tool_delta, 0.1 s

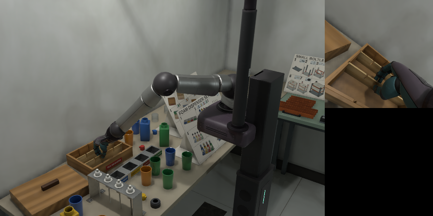R -315 968 1473, -6 99 9, -76 -10 65, 11, tips 15 34 124, 24 60 125, 7 60 126, -10 39 63, -22 40 57. Base. Camera 1026, 0 43 90, 100 0 0

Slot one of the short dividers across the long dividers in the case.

R498502470t500500500i500500500m500500500r500501503l500500500 B500500500
